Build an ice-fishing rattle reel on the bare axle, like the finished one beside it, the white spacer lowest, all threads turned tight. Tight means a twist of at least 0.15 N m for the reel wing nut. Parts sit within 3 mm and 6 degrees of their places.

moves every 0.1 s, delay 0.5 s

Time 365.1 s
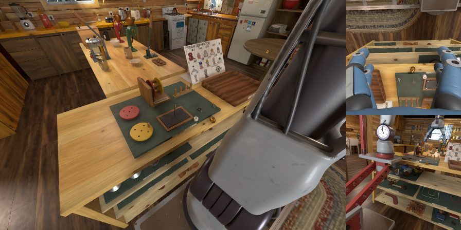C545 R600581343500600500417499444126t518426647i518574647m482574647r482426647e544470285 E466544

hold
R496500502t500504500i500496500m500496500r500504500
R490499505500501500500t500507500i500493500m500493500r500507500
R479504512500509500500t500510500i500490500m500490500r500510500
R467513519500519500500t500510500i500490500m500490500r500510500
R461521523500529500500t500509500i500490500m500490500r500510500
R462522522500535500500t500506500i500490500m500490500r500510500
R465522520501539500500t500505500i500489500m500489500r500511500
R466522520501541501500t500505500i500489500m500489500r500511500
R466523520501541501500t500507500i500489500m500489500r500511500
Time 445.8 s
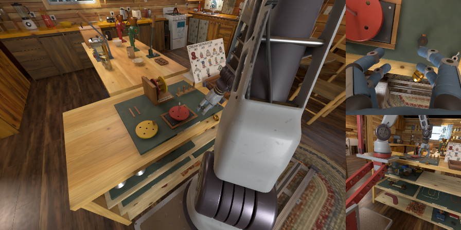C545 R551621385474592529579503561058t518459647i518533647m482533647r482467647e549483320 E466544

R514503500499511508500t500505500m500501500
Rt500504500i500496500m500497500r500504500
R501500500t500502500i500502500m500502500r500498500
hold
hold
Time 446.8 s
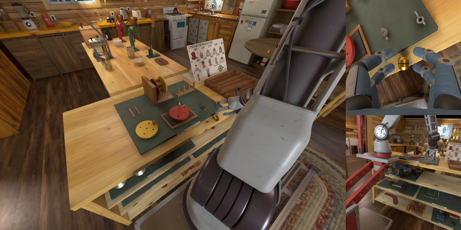C545 R571625385462581544592536514041t518471646i518528646m482528646r482472646e568491322 E466544

R495512499t500501500i500499500m500499500r500501500
R496510499i500497500m500497500r500502500
R497508500t500505499i500492499m500492499r500508499
Rt500502500i500499500m500499500r500501500
Rt500503499i500496499m500496499r500504499
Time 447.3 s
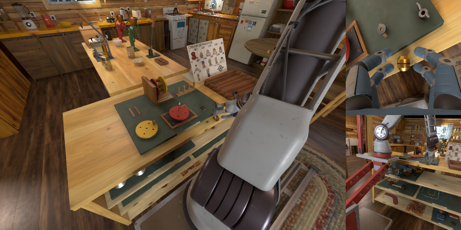C545 R568632384462581544592536514041t518471646i518529646m482529646r482471646e570494326 E466544

Rt500499501i500503501m500503501r500498501
Rt500502501i500498501m500498501r500502501
Rt500503501i500497501m500497501r500503501
Rt500505500i500495500m500495500r500505500
Rt500505500i500495500m500495500r500505500
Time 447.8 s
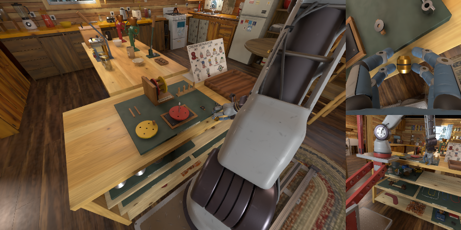C545 R567635384462581544592536514034t518475646i518525646m482525646r482475646e571496328 E466544

Rt500501499i500498499m500497499r500502499
Rt500503499i500494498m500492498r500507498
Rt500506497i500489496m500487495r500513495
Rt500509497i500488495m500484494r500516494
Rt500506498i500491497r500515495
hold
Ri500499500
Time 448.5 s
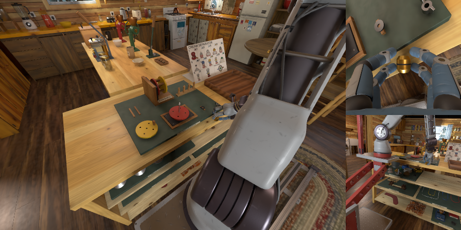C545 R567635384462581544592536514023t518480646i518519646m482522647r482478647e571496328 E466544

Rm500486495
Ri500501500
Rt500499500m500487495r500514495
Ri500501501m500487496r500513496
Ri500501501
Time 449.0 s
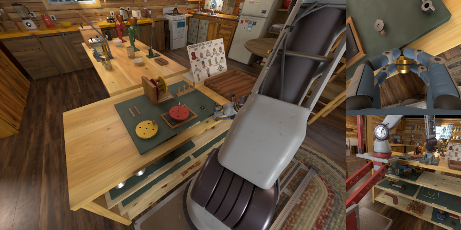C545 R567635384462581544592536514005t518487643i518508643m482520646r482479646e571496328 E466544

Ri500499500m500486495r500514495
R500499500t500501500r500515495
R500492500
R499483500499501500500
R492472500496501501500
R483467502492501503500t500499500i500501500r500514495
R476469504486502505500m500487495r500513495
R474477504480504506500i500502501m500487496r500513496
R473482504476504506500i500501500m500486495r500514495
R470483505473505506500t500501500i500499500
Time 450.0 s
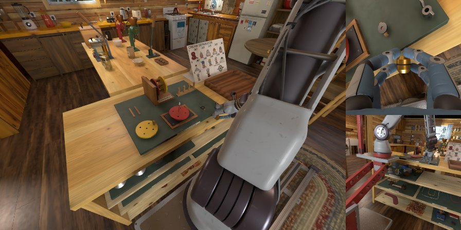C545 R566629384462582543592537512002t518488643i518507642m482520646r482479646e567492324 E466544

R465484506469506506500
R461484505465507505500
R457484506461507504500
R454484506459507503500t500499500i500501500
R452486507458507502500m500487496r500513496
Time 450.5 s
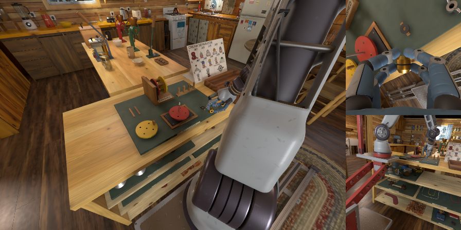C545 R552617385456588516589546493005t518487643i518508642m482520646r482479646e555487323 E466544

R452487506458506501500
R452489506459505500500m500486495r500514495
R458490504464504499500t500501500i500499500
R469493503473503499500
R481496502483502500500
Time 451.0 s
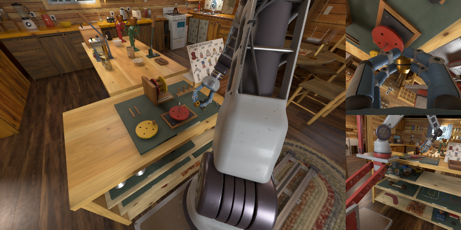C545 R531608387450579464583533455004t518488643i518507642m482520646r482479646e546497340 E466544

R491499501492501500500
Rt500499500i500501500
Rm500487495r500513495
Ri500502500m500487496r500513496
Rt500501500i500500499m500486495r500514495
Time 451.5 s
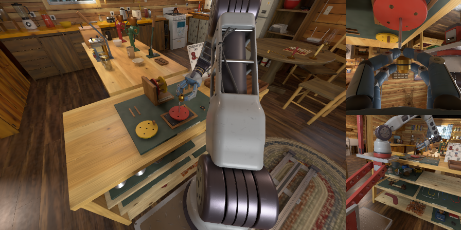C545 R513603388448551431581502441003t518488643i518507642m482520646r482479646e538513356 E466544

R500505502t500501500i500499500
R500510503499500501500i500499500
R500512503
R500510501
R500509500t500499500
R500509500i500501501m500487496r500513496
R500511500502500499500
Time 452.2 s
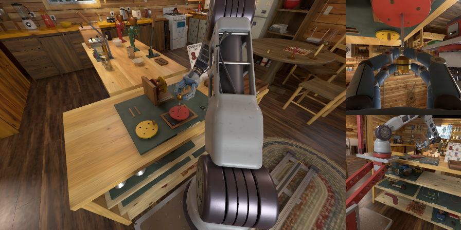C545 R512604389448549430580501441003t518488643i518507642m482520646r482479646e538516358 E466544

R500513500505500497500i500500499m500486495r500514495
R500512500513500490500t500501500i500499499
R500509500522500484500
R500504499529500479500
R500503499532500476500
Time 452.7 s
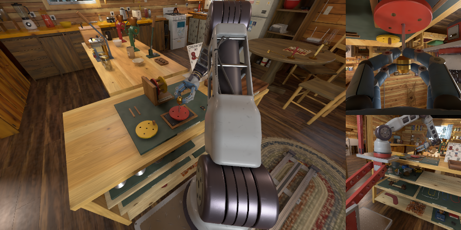C545 R512609389448548430580501441004t518487643i518508643m482520646r482479646e538519360 E466544

R499502497534500475500
R498504496534500475500
R497506495530500478500t500499500i500501501r500513496
R497509495525500482500m500487496
R497511496516500489500t500497501i500504501m500491497r500510497
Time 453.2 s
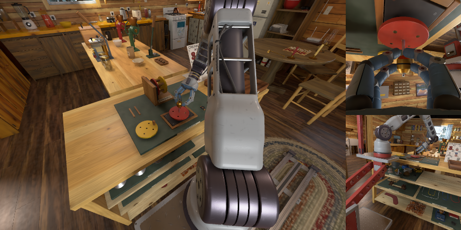C545 R513615389463579451581501441003t518488643i518507642m482520646r482480646e532501347 E466544

R498511497507500495500t500490502i500512503m500500499r500501499
R499509498t500485503i500519504m500508501r500493501
Rt500487502i500517503m500509501r500491501
Rm500509501r500491501
Rm500504500r500496500
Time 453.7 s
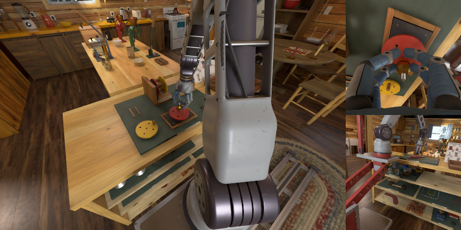C545 R513619390497600497581501441005t518487643i518508643m482520646r482479646e522486328 E466544

Rm500501500
R500497500t500502500i500497500m500496500r500504500
R500489500t500504500i500496500m500495500r500505500
R500478501t500504500i500496500m500495500r500505500
R500466501t500504500i500496500m500495500r500505500
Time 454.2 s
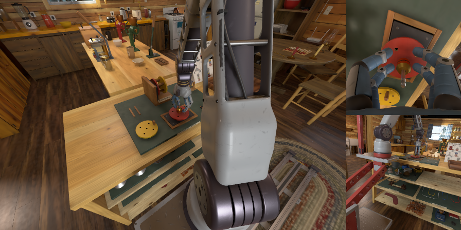C545 R513621389499600500581501441040t518472646i518527646m482529647r482471647e522486329 E466544

R500462506500501500500t500502500i500499500m500499500r500501500
R498468520500504500500t500503500i500495499m500494499r500506499
R496482537500507500500t500500501i500500501m500499500r500501500
R494494551500512500500t500500501i500500501m500499500r500501500
R493504559500515500500t500504499i500494499m500494499r500506499
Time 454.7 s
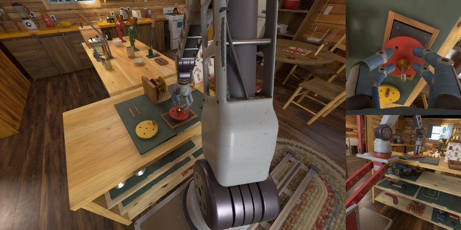C545 R513616389499600500581501441033t518475646i518524646m482525647r482475647e522483323 E466544

R492510562500517500500t500502500i500499500m500500501r500500501
R492512561500517500500t500501500m500501500r500499500
R493514558500516500500
R494514552500514500500i500501500m500501500r500499500
R496511538501510500500
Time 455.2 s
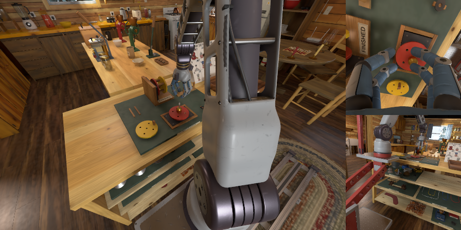C545 R511605405499600500573501431029t518477647i518523647m482521646r482479646e521488331 E466544

R497507524501507500500
hold
hold
hold
R500500500
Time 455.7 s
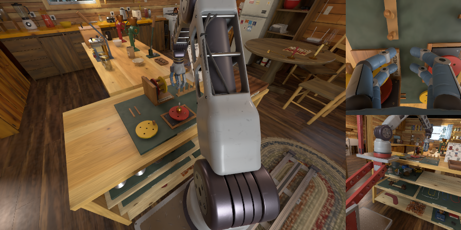C545 R508611434500600499552499415026t518479647i518521647m482521646r482479647e519507351 E466544

hold
R500506502
R501513503
R501521503
R501523501t500501500i500499500m500499500r500501500
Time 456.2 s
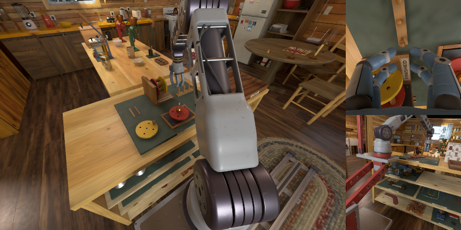C545 R507612438500600500548500412026t518479647i518521647m482521647r482479647e519509353 E466544

R500522500t500505500i500496500m500496500r500505500
R500515500i500495500m500495500
R500508500t500505500i500495500m500495500r500505500
Rt500504500i500495500m500495500r500505500
Rt500504498i500495498m500495498r500506498
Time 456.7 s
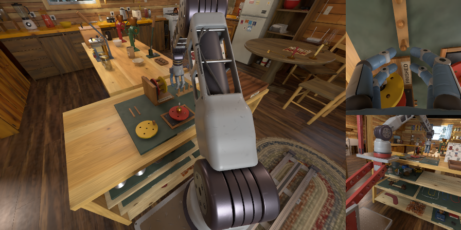C545 R507619439500600500548500412026t518479647i518521647m482521647r482479647e519513356 E466544

Rt500509496i500488495m500488495r500512495
Rt500511496i500485494m500486494r500514494
Rm500490496
Rt500509497r500506498
R500496500t500507497i500489496m500497499r500503499
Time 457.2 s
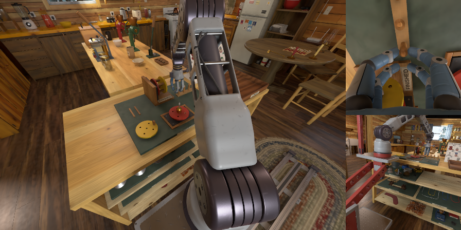C545 R507624439500600500548500412013t518486647i518515647m482514646r482487646e518514357 E466544

R500488500t500506498i500491497m500499500r500501500
R500475498t500505498i500492497m500500501r500501500
R498458492t500504498i500493497m500501500r500499500
R496449482500499500500i500494498m500501500r500498500
R492454465500498500500t500503499i500495499m500502501r500498501
